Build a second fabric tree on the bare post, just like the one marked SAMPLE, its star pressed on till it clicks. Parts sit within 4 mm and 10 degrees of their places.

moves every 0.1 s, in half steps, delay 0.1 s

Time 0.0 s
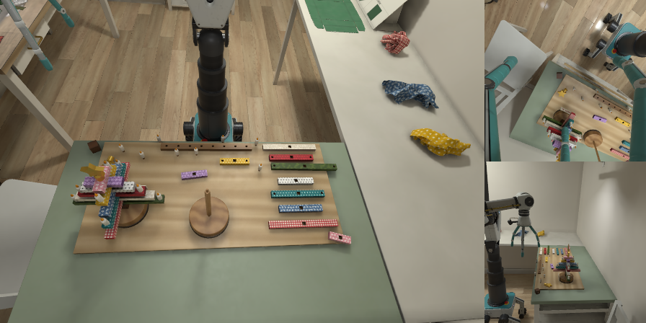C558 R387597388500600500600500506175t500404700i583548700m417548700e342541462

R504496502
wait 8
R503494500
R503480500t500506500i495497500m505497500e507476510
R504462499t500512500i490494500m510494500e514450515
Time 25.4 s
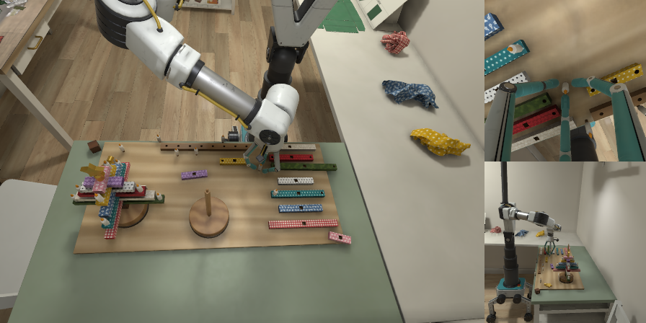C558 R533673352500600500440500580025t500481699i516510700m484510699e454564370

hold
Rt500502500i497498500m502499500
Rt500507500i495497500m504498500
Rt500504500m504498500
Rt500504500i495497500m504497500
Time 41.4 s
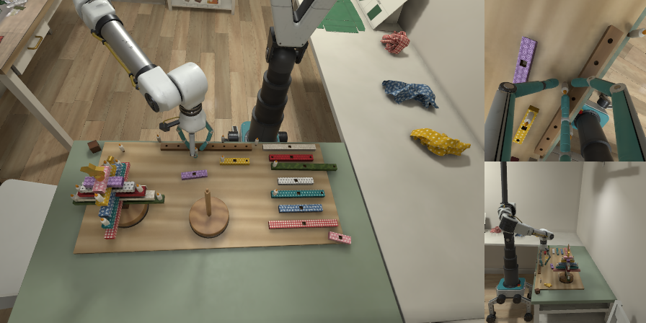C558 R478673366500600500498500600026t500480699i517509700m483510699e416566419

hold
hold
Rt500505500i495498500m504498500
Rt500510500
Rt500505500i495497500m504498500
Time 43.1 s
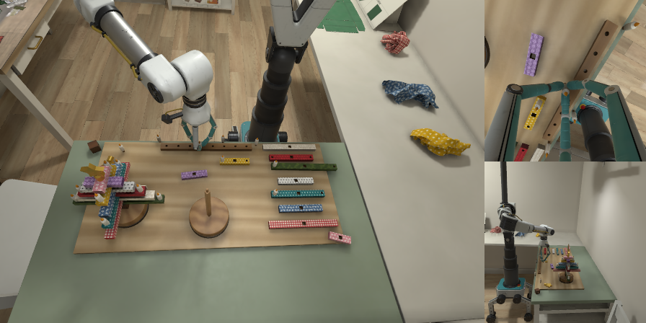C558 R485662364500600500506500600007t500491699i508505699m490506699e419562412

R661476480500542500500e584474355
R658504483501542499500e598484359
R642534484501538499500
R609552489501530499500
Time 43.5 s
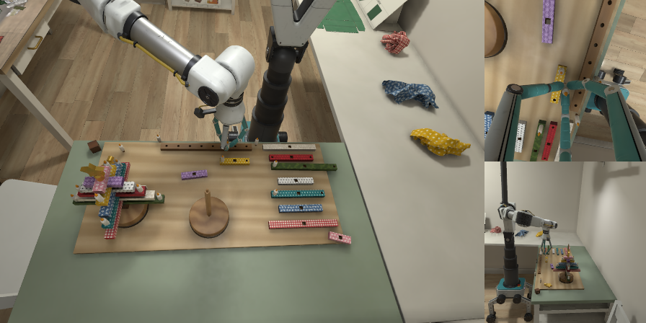C558 R510659361499600500528500596007t500491699i508505699m490506699e434558388

R571558495499520499500
R535548500
hold
hold
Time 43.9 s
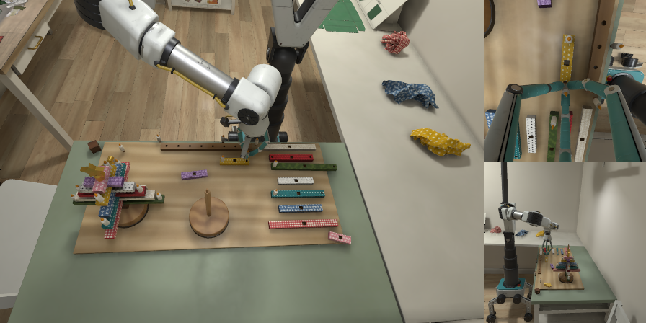C558 R522668360499600500539500592007t500491699i508505699m490506699e442562379

R501502501
hold
hold
hold
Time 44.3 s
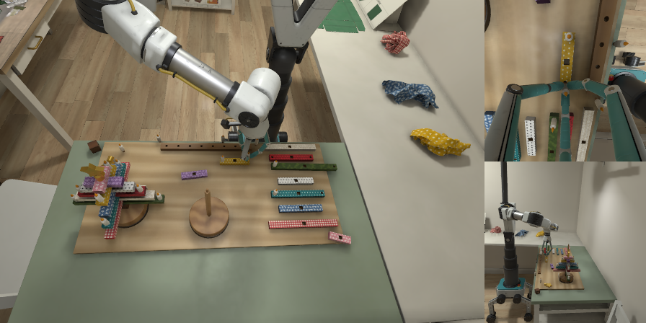C558 R522669360500600500539500592007t500491699i508505699m490506699e442562379

hold
R501500501
R501502501
R501506501
R501510501
R501512501
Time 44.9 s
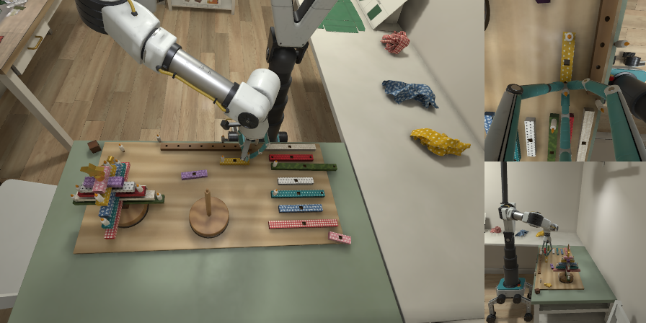C558 R522670360500600500539500592007t500491699i508505699m490506699e442563379

R501512501
R501512501
R501512501
R501510501
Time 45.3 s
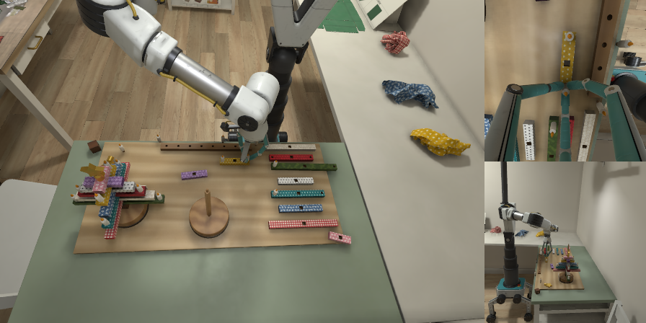C558 R522672360500600500539500592007t500491699i508505699m490506699e443564379

hold
R503502503
hold
hold
hold
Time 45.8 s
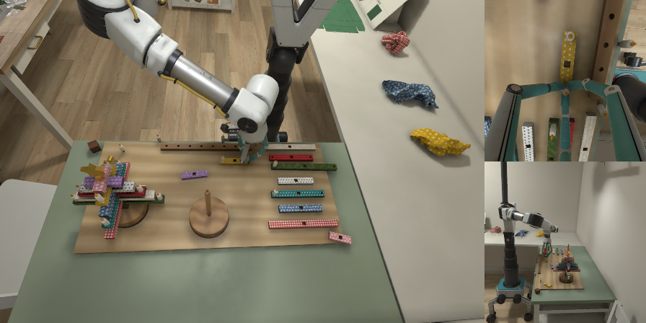C558 R522673360500600500539500592007t500491699i508505699m490506699e443565379

Rt500504499i493497498m506496498
Rt500501500i500500501m500500501
Rt500499500i501500500m499500500
Rt500498499i501500499m499501499
Ri502501499m499501499
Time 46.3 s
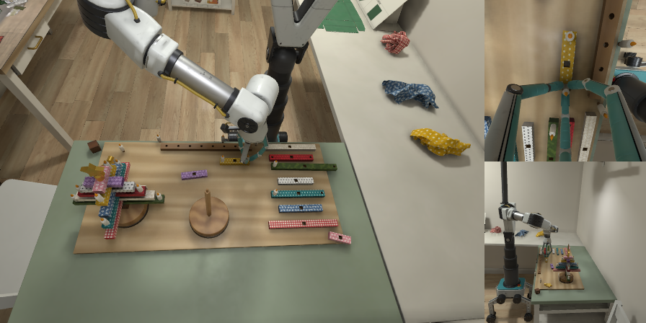C558 R522673360500600500539500592011t500489699i510506700m489507699e443565379

Rt500498500m498501500
Rt500494501i506503500m495503500
Rt500493501m496502500
Ri504502501m497501501
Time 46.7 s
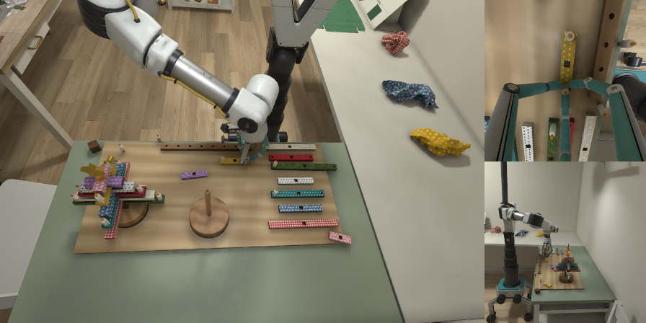C558 R522673360500600500539500592020t500484699i514508699m485509699e443565379

hold
hold
R501494501
R501484501
R501466501
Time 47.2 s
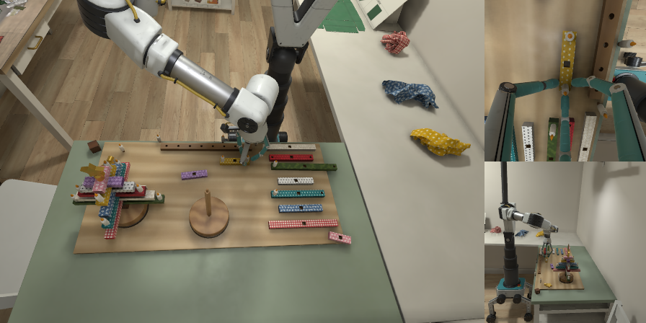C558 R522672360500600500539500592025t500481699i517509700m483509700e443564379

R496444504e485472516
R484426506
R457422512
R421432523
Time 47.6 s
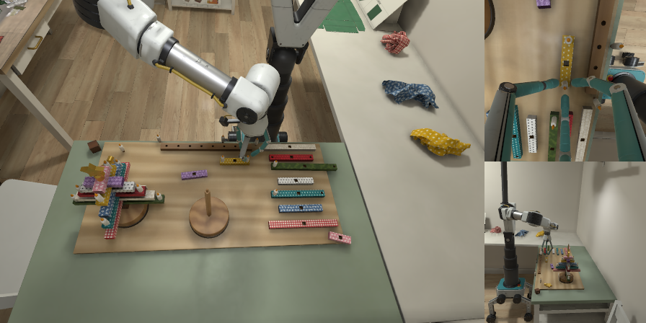C558 R519663360500600500539500592025t500481699i517509700m483509700e439559383

R385450532
R361470538e394508651
R351486542e402518666
R348498541
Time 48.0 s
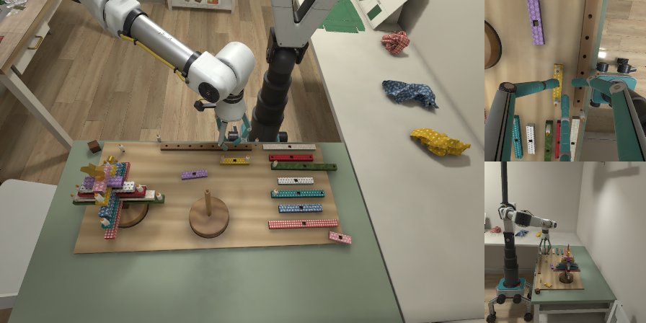C558 R498656365501600500539500592025t500481699i517509700m483509700e422559405

R348508541
R348514541
R349520543
R349524543
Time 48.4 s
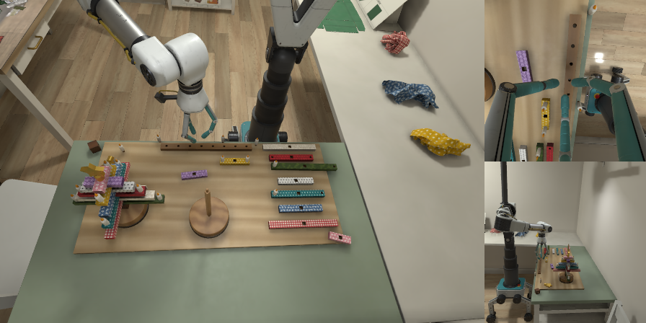C558 R476658370501600500539500592025t500481699i517509700m483509700e413565426

R355528540
R368530537e499534620
R391530529e503528592
R418528523
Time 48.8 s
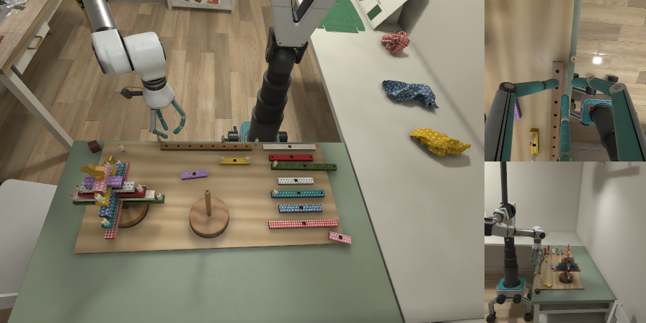C558 R451664377501600500539500592025t500481699i517509700m483509700e410572454

R448520515
R474512510
hold
hold
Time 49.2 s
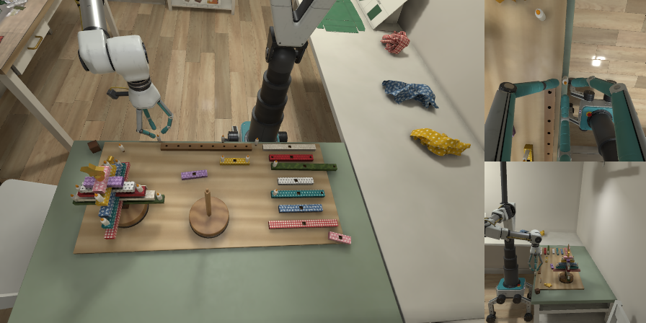C558 R444667379500600500539500592025t500481699i517509700m483509700e411574459

hold
hold
R503510500
R503526500
R501538501
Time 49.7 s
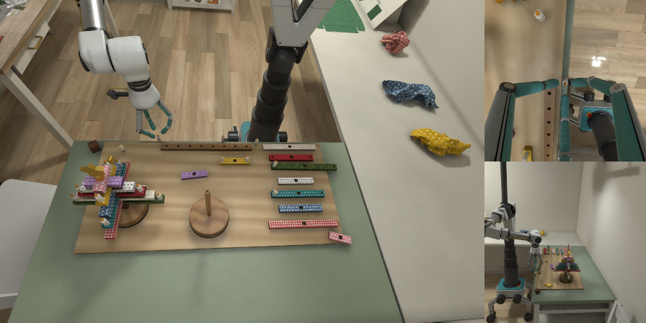C558 R444668379500600500539500592025t500481699i517509700m483509700e411573458

R503542503
R503536503
R503528503
R501516501
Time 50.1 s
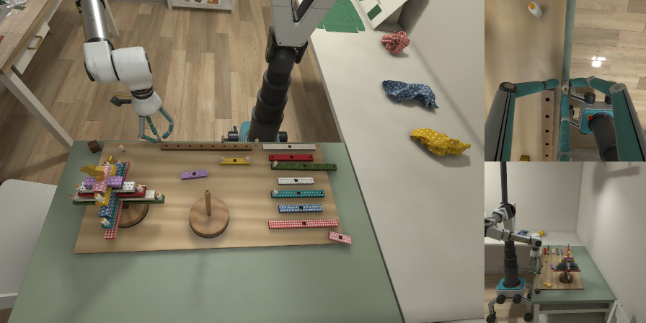C558 R444675379500600500539500592025t500481699i517509700m483509700e411573456

hold
hold
hold
Rt500502501i497498500m503499500
Rt500504501i495497500m505498500
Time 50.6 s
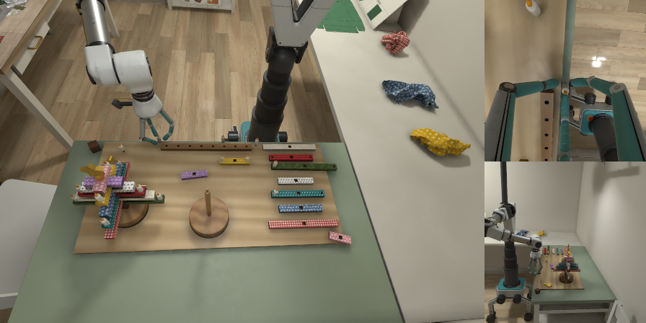C558 R444676379500600500539500592024t500482699i516509700m484509700e411572455

Rt500505500i495497500m505498500
Rt500506500i495497500m505497500
R503498503t500503499i497499499m502498499
Rt500507498i492496497m507495497
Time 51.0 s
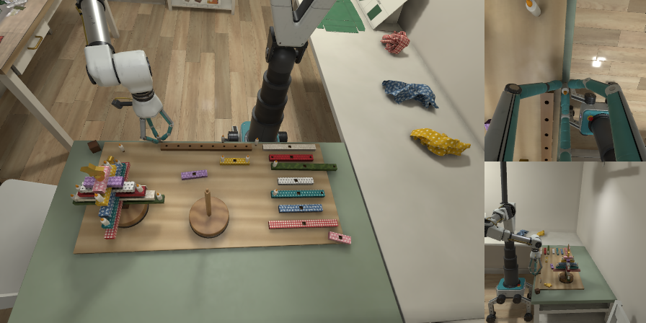C558 R444676379500600500539500592011t500488700i510505700m490506700e410572455

Rt500503499i497499499m502499499
Rt500506499i493496498m507496498
Rt500509497i488492496m512493496
Rt500511496i486491494m514492494
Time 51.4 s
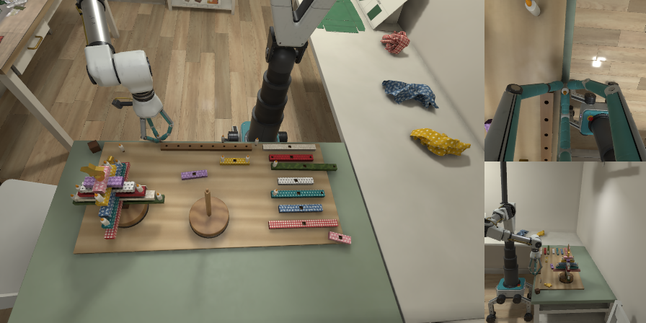C558 R444676379500600500539500592008t500490699i509505699m491506699e410573455

R504494502
R508478500
R518458499
R551442497
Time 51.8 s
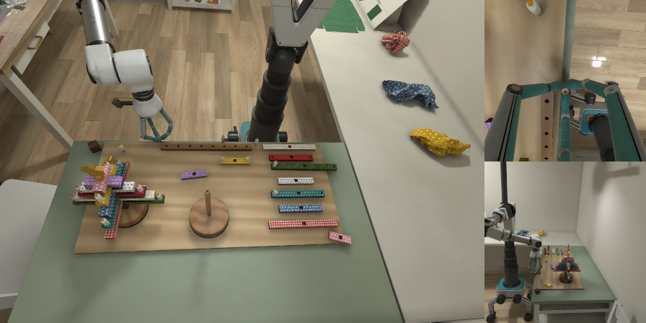C558 R445674379500600500539500592007t500490699i509505699m491506699e411572456

R587438494
R624444490
R646454488
R662468487
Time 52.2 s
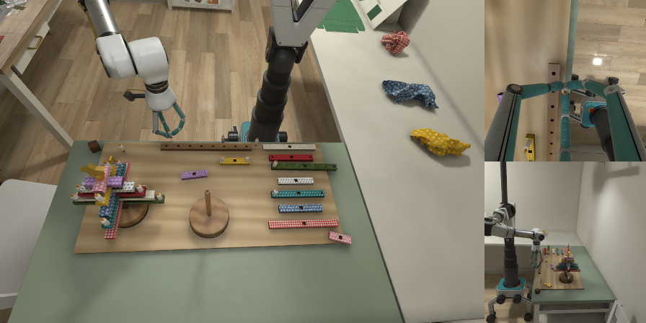C558 R461665377500600500539500592007t500490699i509505699m491506699e410570446

R668476488e522464344
R670484488e537460328
R670488488e557456320
R670494488e576462316
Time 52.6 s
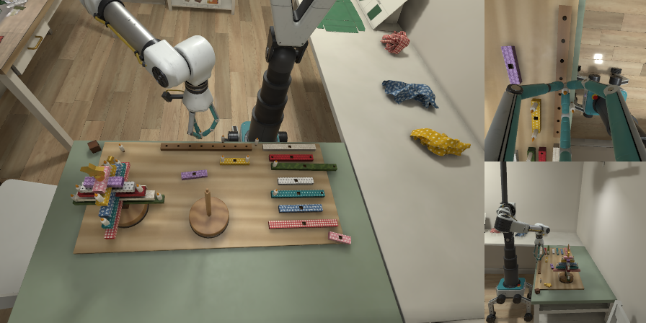C558 R488662374499600500539500592007t500490699i509505699m491506699e416563417

R670496488e594470319
R670500488e612478327
R670502488
R672504489
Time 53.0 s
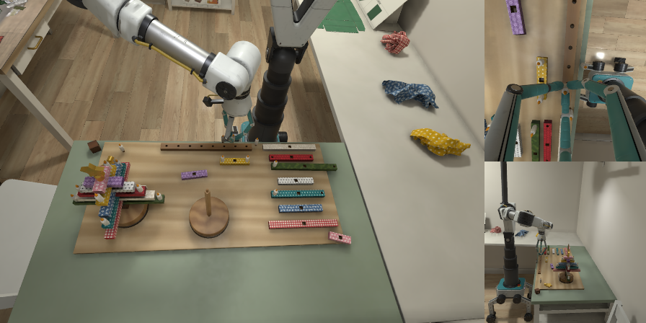C558 R516662372499600500539500592007t500490699i509504699m491506699e435558387

R672506489
R672508489e652512388
R670510488i486493494m513492495e654516405
R670512488e655518420
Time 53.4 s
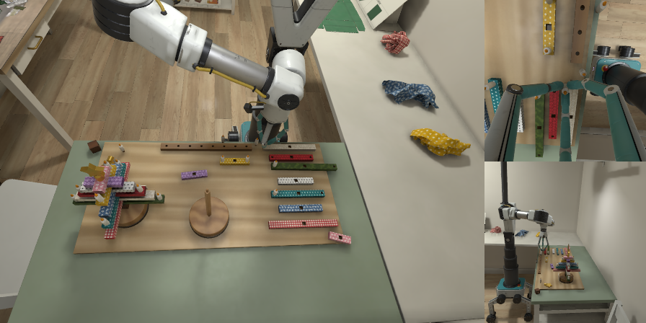C558 R543663369499600500539500592007t500490699i509505699m491506699e461560366

R668514488e656524436
R659516490e645526451
R642518492e629528466
R614518494e603526479
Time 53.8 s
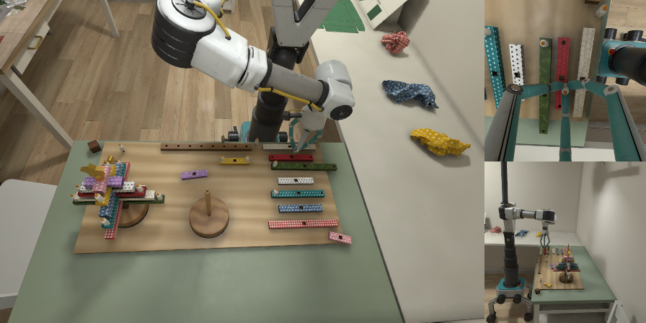C558 R569666367499600500539500592007t500490699i508505699m491506699e487564357

R582516495e573520488
R547510498
hold
R508500500
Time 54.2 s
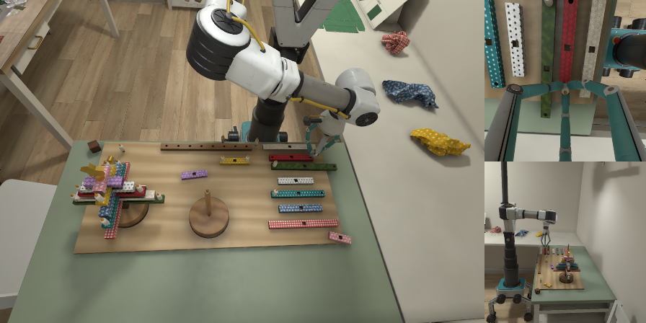C558 R580668367499600500539500592007t500490699i508505699m491506699e497566355

hold
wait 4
R500498503
R500500503
hold
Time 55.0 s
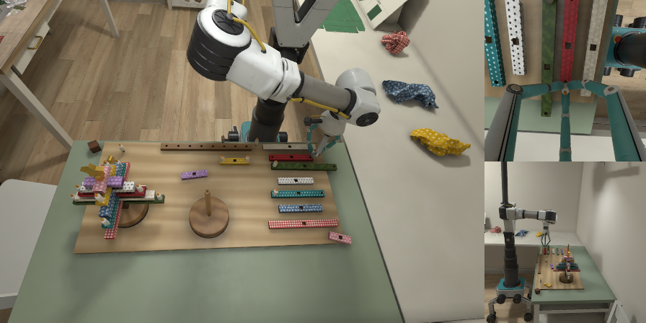C558 R580669366500600500539500592007t500490699i508505699m491506699e497566355

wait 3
R501500501
R500504503
R500508503
R501512501
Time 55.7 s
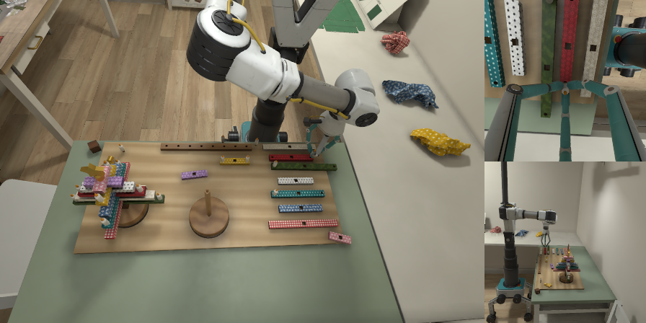C558 R580669366500600500539500592007t500490699i508505699m491506699e497567355

R501512501
R501512501
R501512501
R501512501
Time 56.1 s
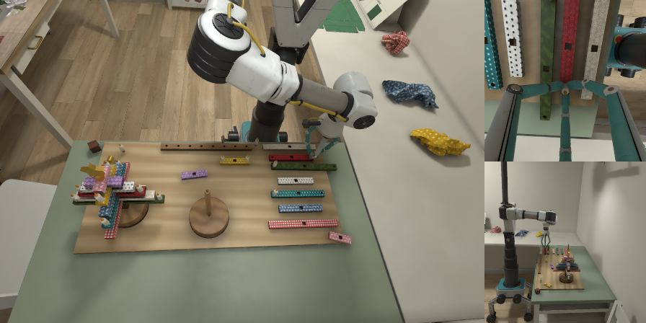C558 R579672366500600500539500592007t500490699i508505699m491506699e497568355

R501510501
hold
Rt500509497i485493494m514492494
hold
hold
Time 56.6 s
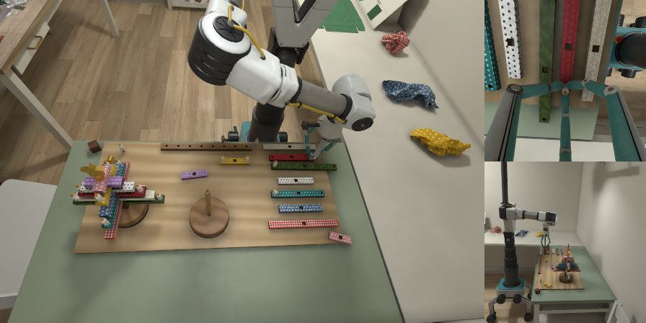C558 R579673366500600500539500592009t500490699i509505699m490506699e498569355

Rt500504498i493496497m507496497
Rt500501500i500499500m500500501
Rt500499500i501500500m499500500
Rt500499500i501501500m499501500
Rt500498500i501501500m499501499
Rt500497500i502502500m498501500
Rt500494500i506504500m494503500
R503498503t500494500m495502500
